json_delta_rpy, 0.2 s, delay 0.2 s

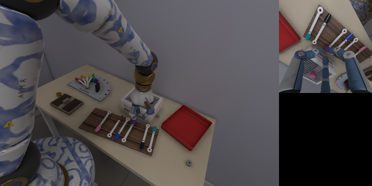R 459 3 869, 1 0 -100, -54 84 -1, 22, tips 0 -19 147, 16 10 147, -16 9 147. Base. Camera 150 -260 1323, 57 52 -64, 72 -69 9

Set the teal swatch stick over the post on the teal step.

{"arm": {"position": {"x": 0.6, "y": -24.4, "z": -28.9}, "rotation": {"roll": 0.1, "pitch": -0.2, "yaw": -1.0}}}
